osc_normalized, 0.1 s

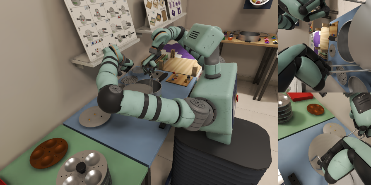R 365 46 280, -43 25 -87, 86 42 -30, 0, tips 17 37 68, 15 38 104, 5 37 63. L 523 48 281, 47 -28 -84, 43 90 -5, 0, tips 18 -37 67, 14 -43 105, 5 -37 63. Base. Camera 29 708 685, 44 -70 -56, -86 -50 -5

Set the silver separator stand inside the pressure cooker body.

[-0.002, 0.002, 0.000, 0.000, 0.000, 0.000, 1.00, 0.000, 0.000, 0.000, 0.000, 0.000, 0.000, 0.000, 0.000, 0.000, -0.002, 0.002, 0.001, 0.000, 0.000, 0.000, 1.00, 0.000, 0.000, 0.000, 0.004, 0.013, -0.001, 0.000, 0.000, 0.000, 0.000, 0.000, 0.000]
